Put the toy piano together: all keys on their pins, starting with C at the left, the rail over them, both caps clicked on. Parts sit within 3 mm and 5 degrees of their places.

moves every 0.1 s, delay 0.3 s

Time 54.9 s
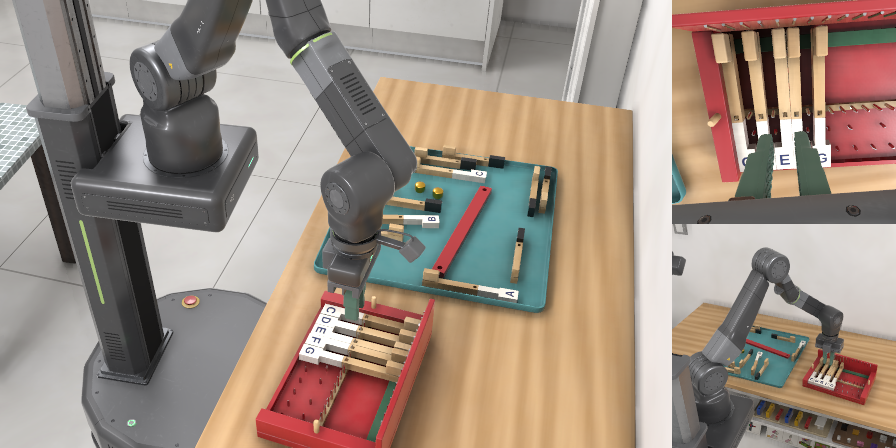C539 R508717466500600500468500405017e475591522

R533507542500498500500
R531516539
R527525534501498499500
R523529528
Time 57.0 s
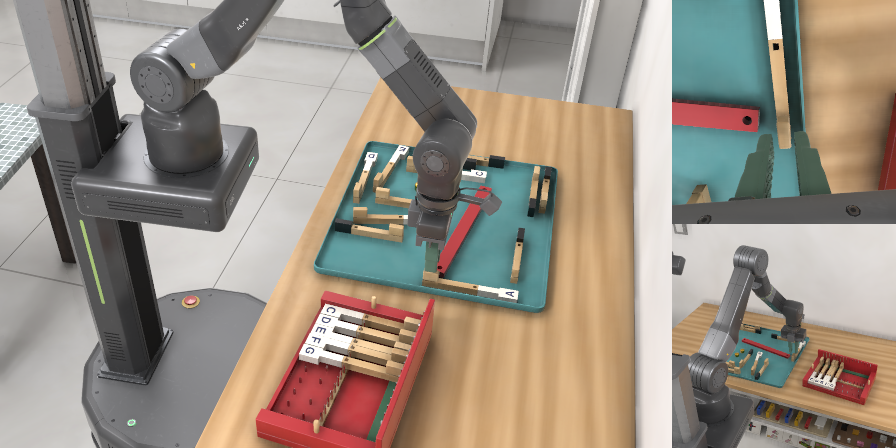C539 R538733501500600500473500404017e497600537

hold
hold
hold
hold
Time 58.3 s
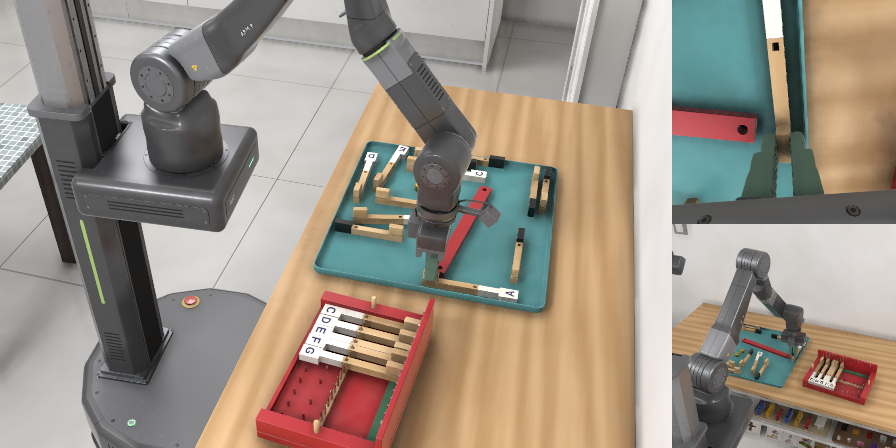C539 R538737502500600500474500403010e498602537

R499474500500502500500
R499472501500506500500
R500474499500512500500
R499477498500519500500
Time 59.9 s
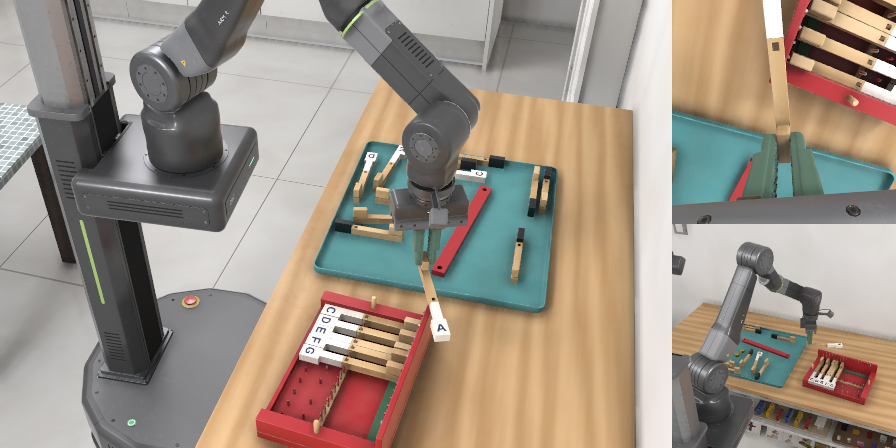C539 R531711480500600500400500502010e483591531

R491501475500533500500
R490502475500534500500
R491501476499534500500
R491501476499533500500
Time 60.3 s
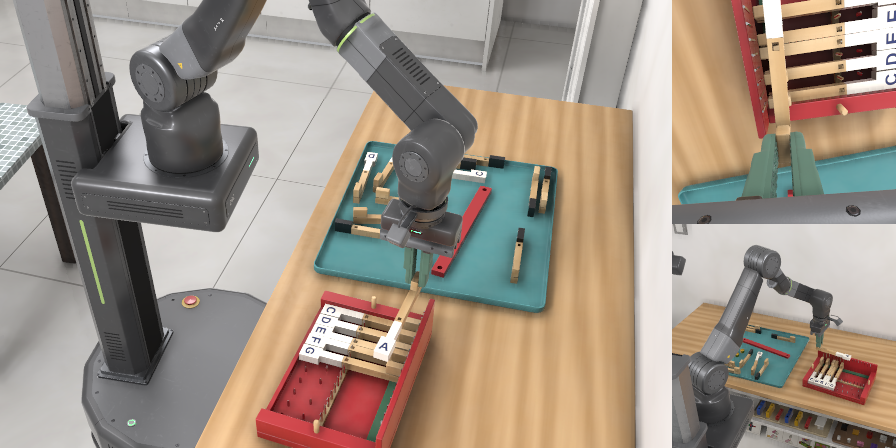C539 R527712468500600500414500550010e482594524

R490501476499533500500
R491501475500534500500
R491501476500534500500
R491501476499533500500
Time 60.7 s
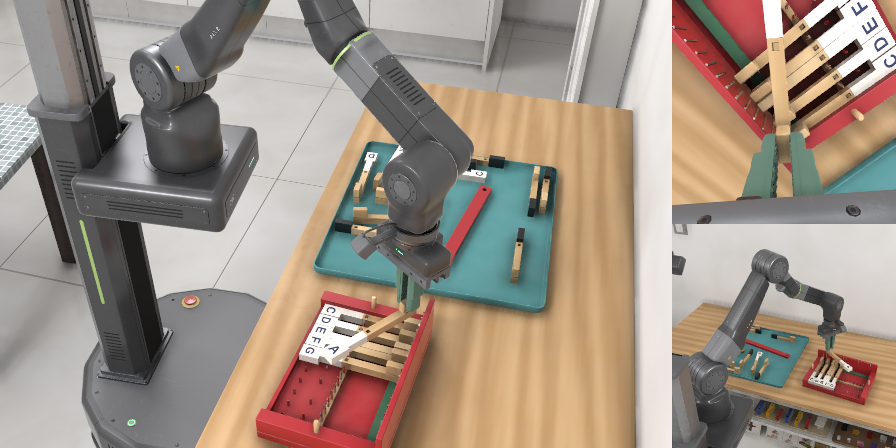C539 R523713457500600500450500587010e481597517

R491500476499532500500
R491500477500531500500
R492500480500528500500
R493500484499523500500
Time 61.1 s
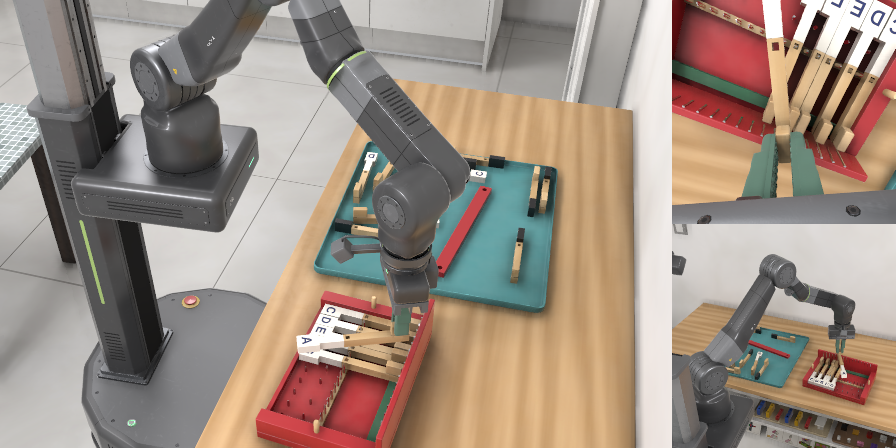C539 R519714445500600500505500600010e480602511

R496499490499515500500
hold
hold
hold
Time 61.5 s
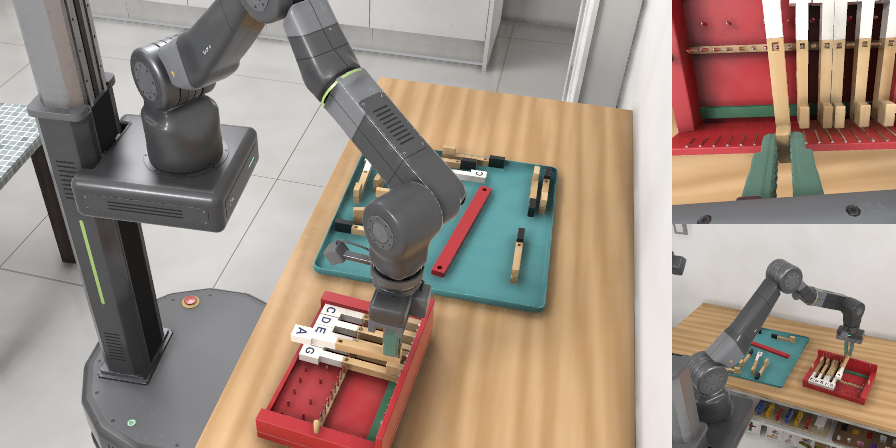C539 R517714438500600500533500594010e479605506

R499499501500500500500
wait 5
R499499502
hold
hold
hold
R499509501
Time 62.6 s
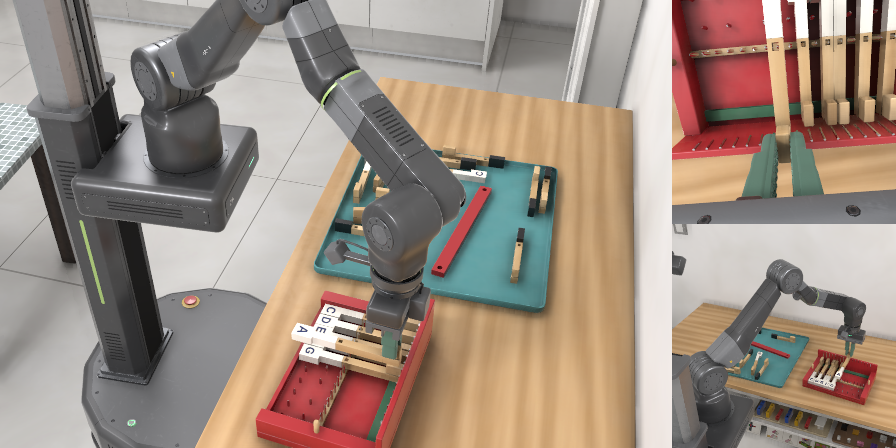C539 R516714438499600500534500594010e479605506

R500520501499499500500
R500523501
R499518501
R499513501
R499511501
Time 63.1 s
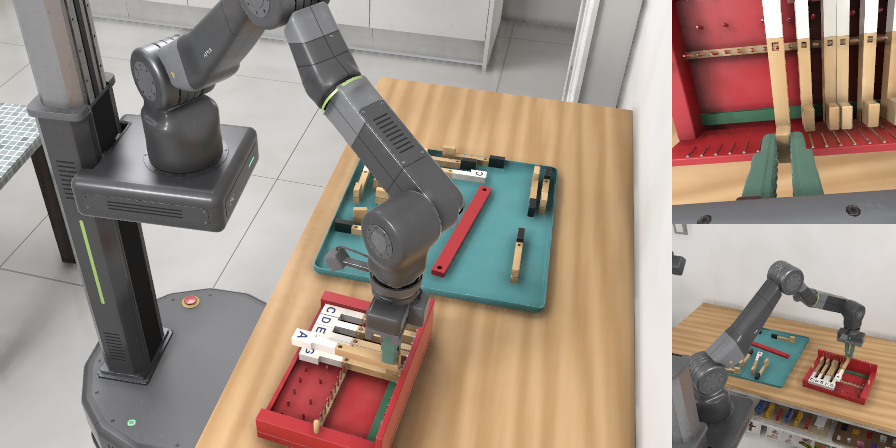C539 R517720438499600500533501594010e481608505

R499509501
R499508501
R499508501
R499507501500501500500
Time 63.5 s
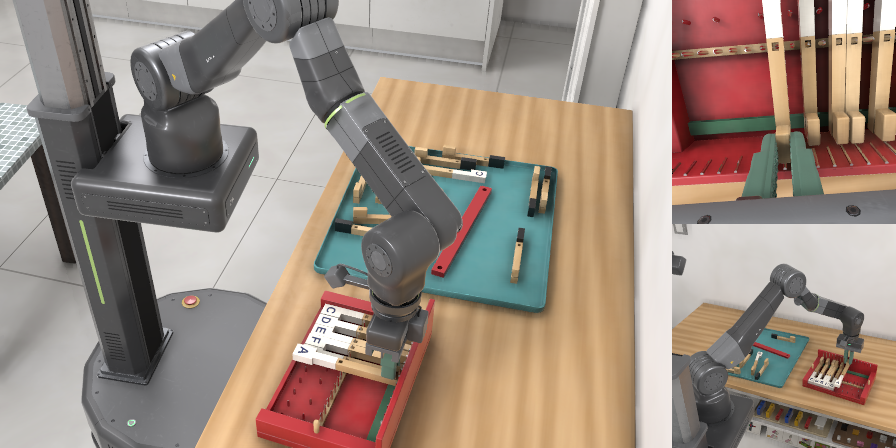C539 R517727438499600499533501594010e482611503

R499506501
R500505500
hold
hold
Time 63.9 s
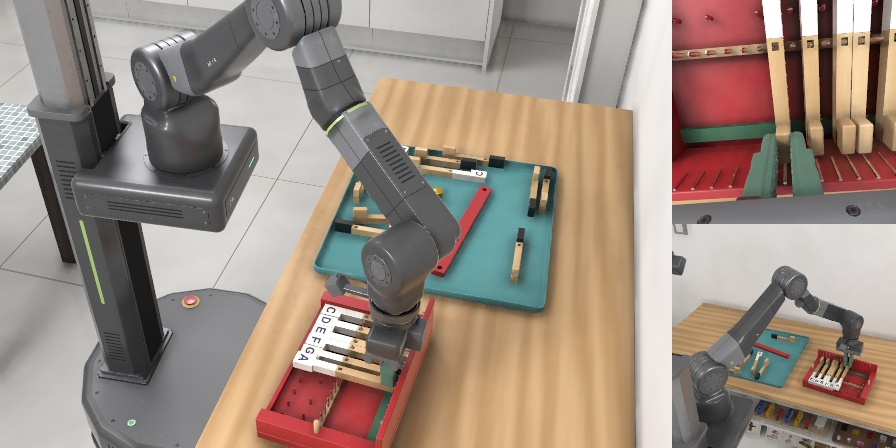C539 R516730438499600499534501594010e483613502

hold
R499499501500500500510
R499499501500500500507
hold
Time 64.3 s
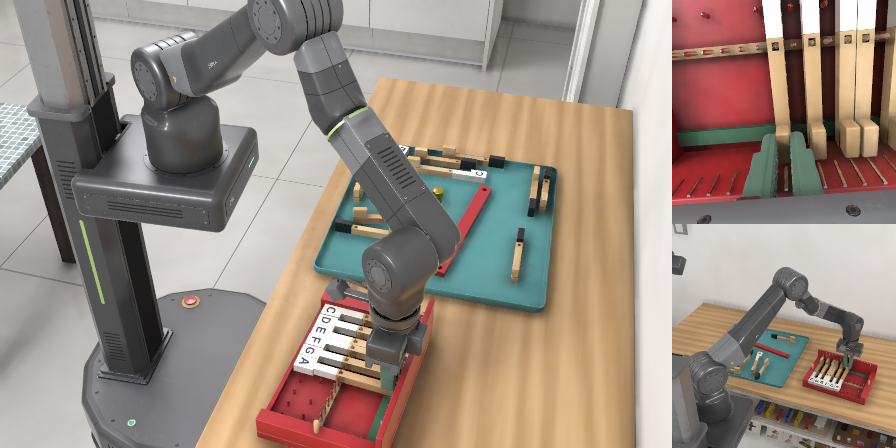C539 R517732438499600499534501594010e483614502

hold
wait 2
R499493501
R499483501
R500478503500496500500
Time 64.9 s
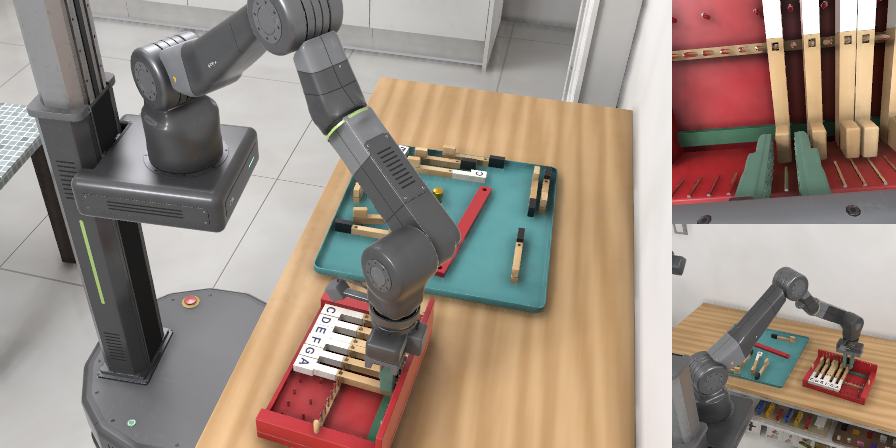C539 R516732438499600499534501594017e483614502

R500478505500488500500
R501480512500481500500
R502481522500475500500
R504484530500471500500
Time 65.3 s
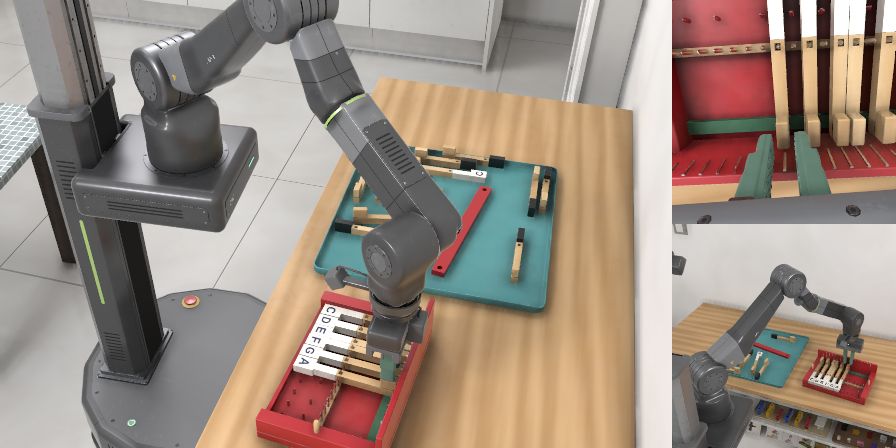C539 R517724439499600499526501597017e481609504

R505488534500469500500
R504493537500468500500
R504496538500468500500
R505498538500468500500
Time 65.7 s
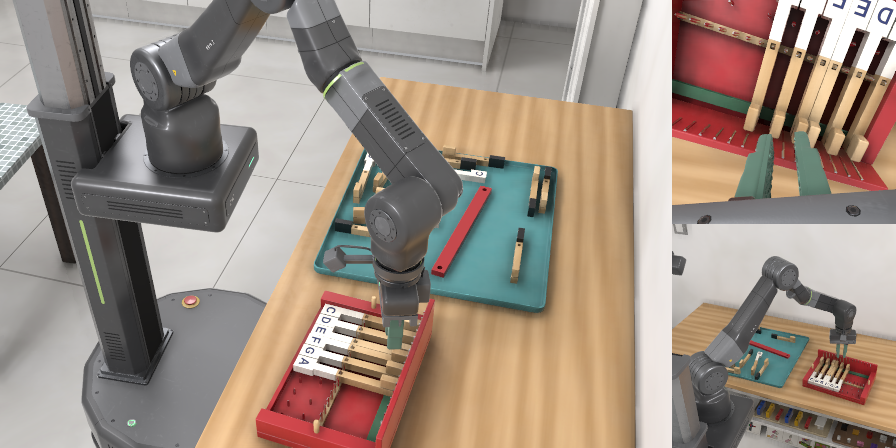C539 R518717451500600499484501599017e480600513

R505499537500467500500
R504499537500467500500
R504499538500468500500
R504499538501468500500
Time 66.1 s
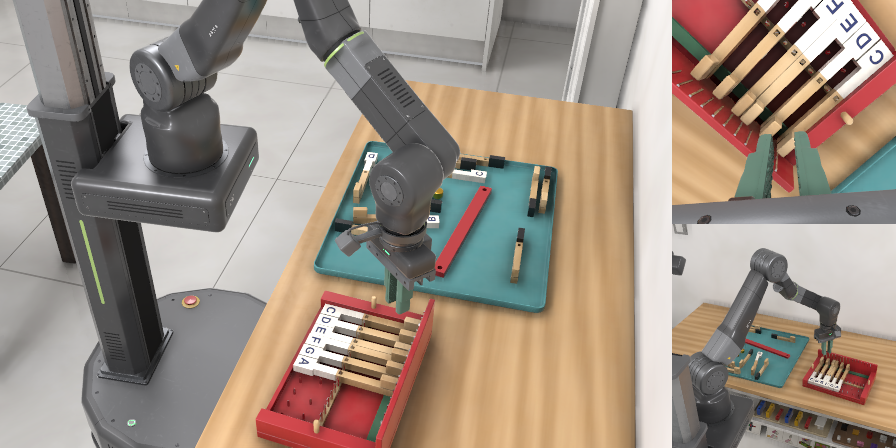C539 R521716469500600499433501574017e481594522

R505499538501468500500
R505500538500468500500
R504501538500468500500
R504503537500468500500
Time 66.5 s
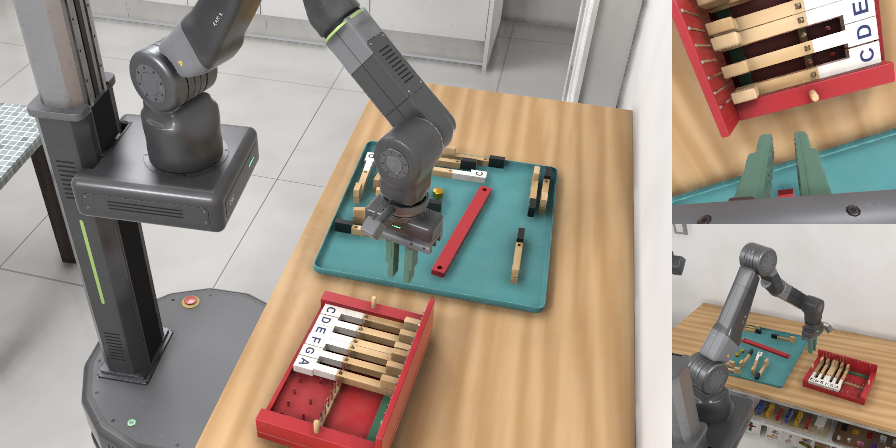C539 R523716483501600499408501539017e481590531

R504505536500468500500
R504508536500468500500
R504510536501468500500
R505511536501468500500
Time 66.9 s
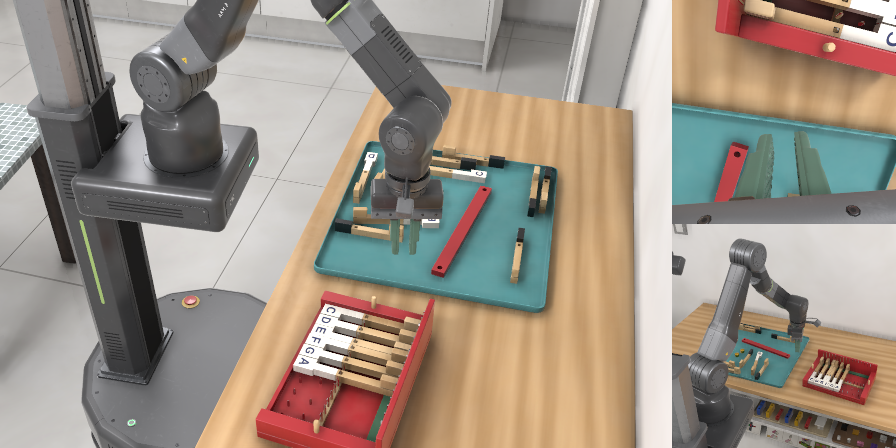C539 R526718502501600499401501484017e482587540

R504511536500468500500
R504511535500468500500
R504511535500468500500
R504511535500468500500
